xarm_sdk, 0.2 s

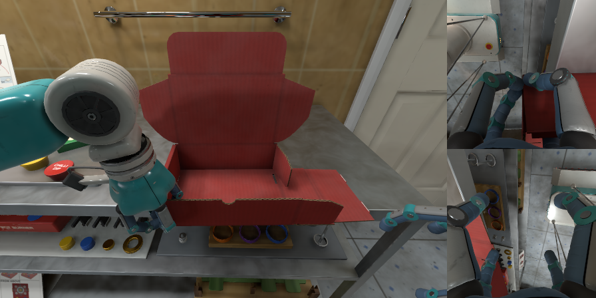R 287 -279 797, 25 13 -96, -70 71 -8, 100, tips 0 -57 123, 57 0 123, 0 57 123, -56 0 124. L 355 105 779, 5 -8 -100, 70 71 -2, 5, tips 0 12 119, 5 0 116, 0 -6 116, -12 0 120. Base. Head 0 34. Camera 165 0 1056, 82 0 -57, 0 -100 0
right.set_servo_cartesian([287.1, -279.1, 797.4, -175.0, 15.7, -133.8])
right.set_gripper_position(672)
right.move_thumb(0.0, -56.6, 123.4)
right.move_index(56.6, 0.0, 122.9)
right.move_middle(0.0, 56.5, 123.0)
right.move_ring(-56.0, 0.0, 123.5)
left.set_servo_cartesian([354.8, 104.5, 778.8, -178.7, 5.1, 135.7])
left.set_gripper_position(34)
left.move_thumb(0.0, 12.1, 118.7)
left.move_index(5.0, 0.0, 115.9)
left.move_middle(0.0, -6.4, 116.4)
left.move_ring(-12.2, 0.0, 119.8)
base.move(0.0, 0.0, 0.0)
head.move(0.0, 34.4)

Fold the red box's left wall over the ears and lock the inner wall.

right.set_servo_cartesian([287.4, -278.9, 797.3, -175.0, 15.7, -133.8])
right.move_thumb(0.0, -56.8, 123.4)
right.move_index(56.7, 0.0, 123.3)
right.move_middle(0.0, 56.8, 123.2)
right.move_ring(-56.4, 0.0, 123.5)
left.set_servo_cartesian([354.3, 104.5, 778.5, -178.8, 5.0, 135.7])
left.set_gripper_position(43)
left.move_thumb(0.0, 13.6, 118.7)
left.move_index(6.6, 0.0, 115.9)
left.move_middle(0.0, -8.0, 116.5)
left.move_ring(-13.7, 0.0, 119.8)
